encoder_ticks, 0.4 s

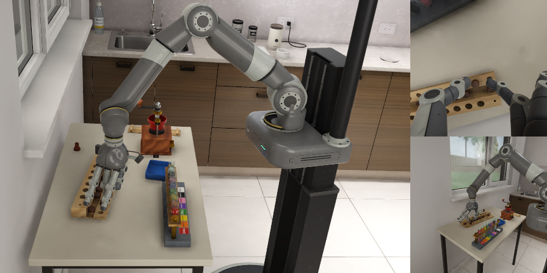R joints 17 48 15 97 -29 43 -55, 630 -55 99, 0 1 -100, 62 79 1, 32, tips 0 -28 175, 30 123 159, 0 26 178, -30 122 159. Torso joints 872. Base. Camera 887 1380 1059, -33 -83 -45, -94 33 9
2238,2597,2215,3153,1721,2534,1417,32,0,-28,175,30,123,159,0,26,178,-30,122,159,872,0,0,2048

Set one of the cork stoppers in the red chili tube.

2266,2682,2223,3058,1682,2555,1298,32,0,-28,175,30,126,156,0,26,178,-30,125,157,872,0,0,2048
